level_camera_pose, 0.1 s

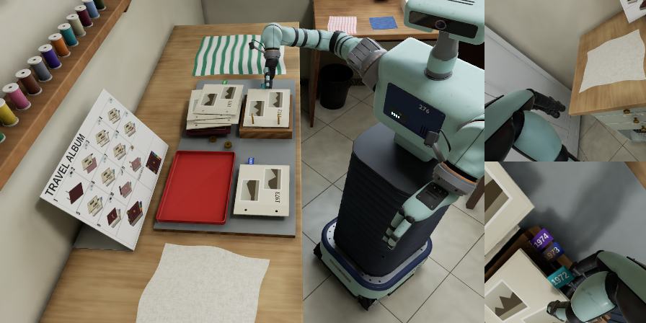R 33 809 1078, -10 22 -97, 2 97 22, 14, tips 13 27 105, 20 53 106, 6 53 105. L 262 593 337, 0 100 0, 83 0 56, 81, tips 13 10 103, 18 -89 104, 3 -90 105. Base. Camera 1798, -6 75 66, 100 8 0
R508702519490522403502597522014t500500500i500500500m500500500 L566648334500600500583500556081t500500500i500500500m500500500 B500500500

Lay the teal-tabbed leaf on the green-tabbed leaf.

R508702519491522403502598522009t500504500i500496500m500497500 L565648334
